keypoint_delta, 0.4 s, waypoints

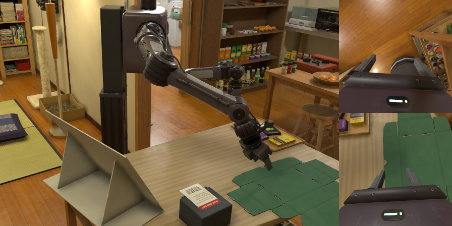R 373 676 1116, 47 83 29, 53 0 -85, 60. L 392 745 1827, 0 100 0, -1 0 -100, 110. Base. Camera 1494, 1 40 92, 100 -3 0

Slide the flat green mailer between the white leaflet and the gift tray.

R497524394518485511518484510 L500500500500500500500500500 B500500500
